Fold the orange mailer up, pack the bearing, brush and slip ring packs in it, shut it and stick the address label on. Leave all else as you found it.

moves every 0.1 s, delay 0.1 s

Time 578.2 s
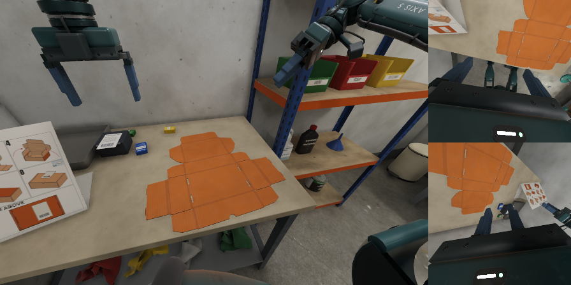C537 R543530357435575489456451425034e605511296 L444533330500600499597500523110e408491265

B493481448
B495485460
B496490473
B498495487
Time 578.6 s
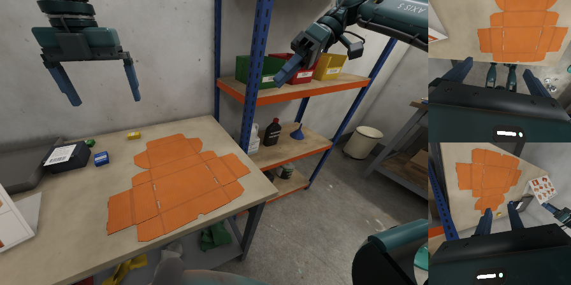C537 R543530357435575489456451425034e606511295 L444533330500600499597500523110e408491265

hold
hold
hold
hold
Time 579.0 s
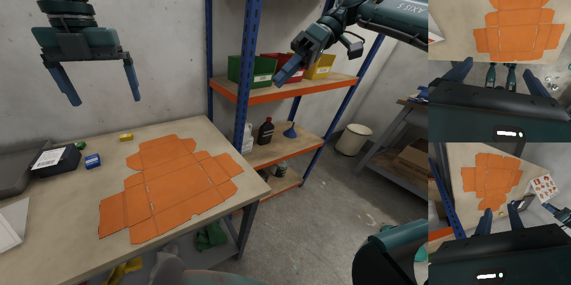C537 R543530357435575489456451425034e605511296 L444533330500600500597500523110e408491265

hold
hold
hold
R500503500 L500502500
R500508500e500508500 L500508500e500508500
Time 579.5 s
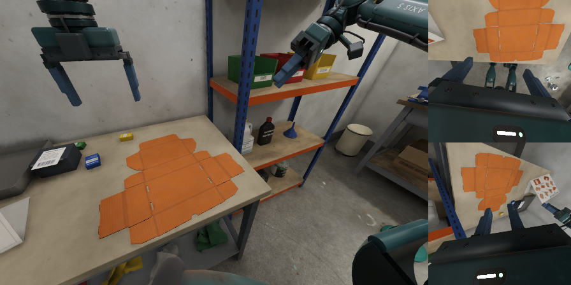C537 R543530357435575489456451425034e605511296 L444533330500600500597500523110e407491265

R500516500e500516500 L500516500e500517500
R500522500e500522500 L500523500e500522500
R500527500e502524500 L500527500e498523500
R500525500e501523500 L500525500e498522500
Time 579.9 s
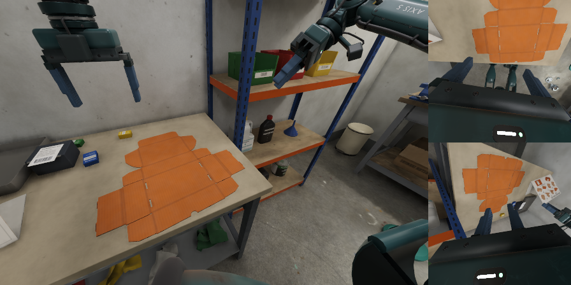C537 R543530357435575488456451425034e605513296 L444534330500600500597500523110e407493265

R500521501e500521500 L500521500e500521500
R500519500e499520500 L500519500e501521500
R500521500e500522500 L500521500e500522500
R500522500e500522500 L500522500e500522500
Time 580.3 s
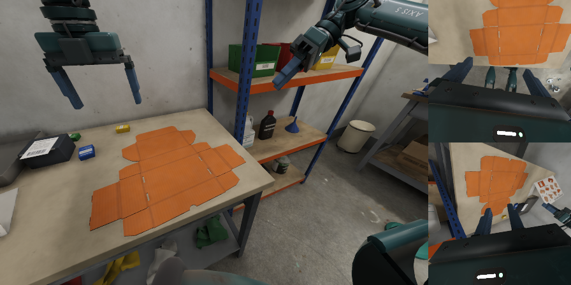C537 R543531357435575489456451425034e605513296 L444534330500600500597500523110e407493265

R500522500e500522500 L500522500e500522500
R500522500e500522500 L500522500e500522500
R500520500e500521500 L500520500e500521500
R501517500e499519500 L500517500e501519500
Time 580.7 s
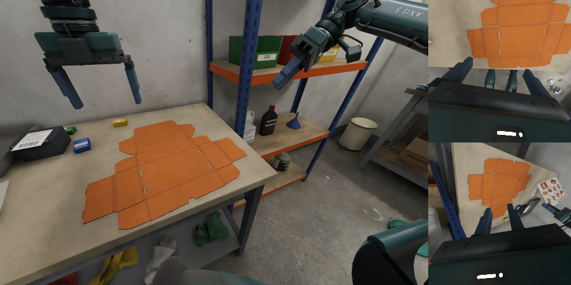C537 R543531357435575489456451425034e605513296 L444534330500600500597500523110e407493265

R500510500e498513500 L500510500e502514499
R500503500
hold
hold
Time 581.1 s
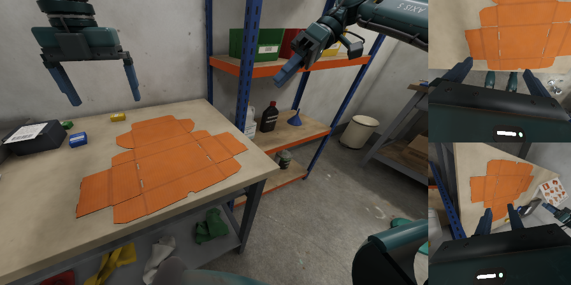C537 R543529357435575489456451425034e605511296 L444533330500600500597500523110e408491265

hold
hold
R495504500502494500466 L499510502500498500460
R489507499505488500500 L499522505500496500460
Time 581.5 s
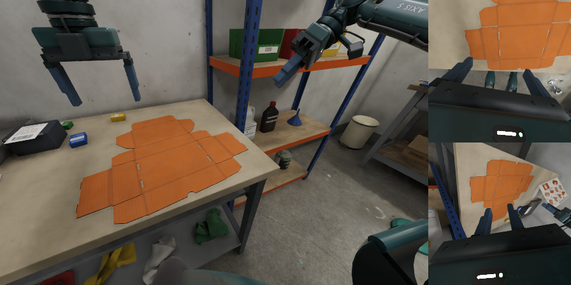C537 R543530357435575488458452423029e604511297 L444534330500600500597500524108e407492265

R483512499507481500500 L498537509500493500460
R479515499509476500500 L498546511500491500460
R477517500510473500500 L498550511500490500460e496514510
R477517500511472500500 L498551511500490500460e498513511
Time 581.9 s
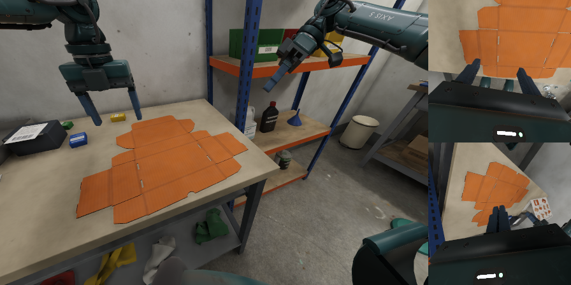C537 R534536357442578477486462409000e597512303 L443552334500600499593500536072e405497269

R478517500511473500500 L499550511501490500460e499515512
R478516499510473500500 L499549511501491500460e500517513
R478517500510473500500 L498540509500492500460
R478516500511472500500 L499529507500494500460
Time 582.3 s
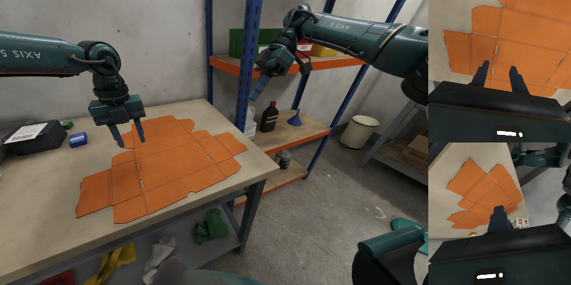C537 R526542356451581468519475405000e590513308 L442570338500600500589500547040e405502273

R478517501511473500500 L500515504501497500464
R478517501510473500500e473500511
R478517501510473500500
R478516501511472500500
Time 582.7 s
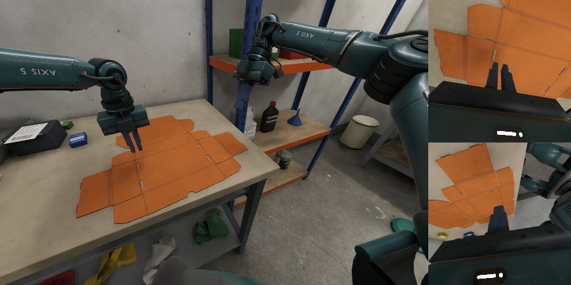C537 R517549357465587464555488417000e579514314 L442575339500600500587500550004e405505275

R478517502511472500500
R478517502511473500500
R478516502510473500500
R478516503510473500500
